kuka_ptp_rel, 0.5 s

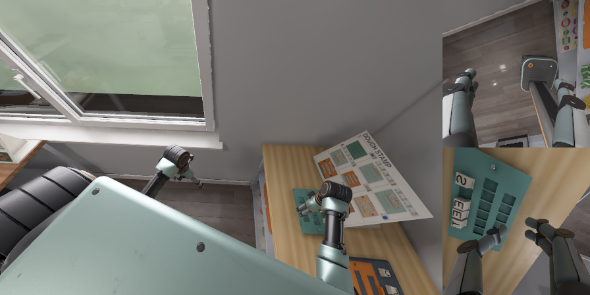R joints 3 6 93 5 -97 -135, 435 -275 95, -1 -1 -100, -71 70 -1, 29, tips 0 -24 146, 12 23 147, -12 22 146. L joints -17 17 122 17 -104 100, 322 291 153, 0 0 -100, 0 -100 0, 126, tips 0 75 145, 12 -74 147, -12 -74 147. Torso joints 892. Base. Camera 120 30 844, 54 23 -81, 39 -92 0

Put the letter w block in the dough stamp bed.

R: PTP_REL {A1 -11.60, A2 22.04, A3 5.59, A4 22.08, A5 7.02, A6 48.44}
L: PTP_REL {A1 0.11, A2 0.07, A3 -0.17, A4 0.11, A5 0.03, A6 0.00}
